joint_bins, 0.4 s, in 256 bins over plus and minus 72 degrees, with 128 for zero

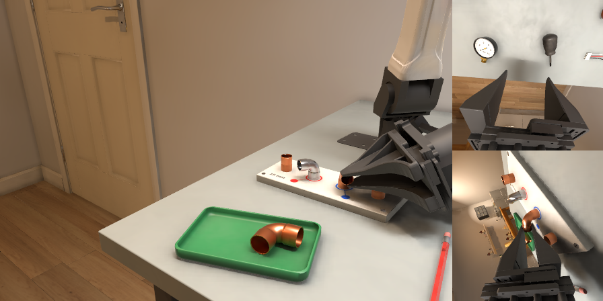R joints 50 11 137 47 151 17, 277 -263 39, 59 -66 -47, -32 34 -88, 16. L joints 1 26 74 82 91 0, 399 298 117, -2 2 -100, 1 100 2, 75. Camera 736 -18 281, -64 -67 -37, -71 70 -5

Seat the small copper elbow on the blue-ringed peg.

127 128 129 128 128 127 105 128 128 128 128 128 128 255
